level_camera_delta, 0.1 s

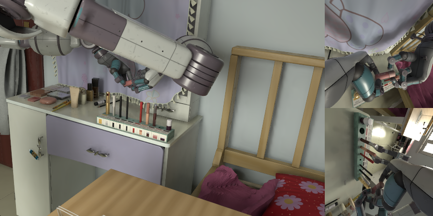R -96 356 1332, -82 38 43, -24 46 -85, 13, tips 24 34 133, 26 80 135, 9 55 80. L -124 382 1348, 38 62 -69, -56 -44 -70, 5, tips 24 -39 133, 27 -74 135, 9 -56 78. Base. Camera 551, 3 33 94, 100 -8 0

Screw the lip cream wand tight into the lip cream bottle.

R500500499525489485505t500498500i499505500m500498509 L500500500500500500495t502487495i502513494m500500500 B500500500
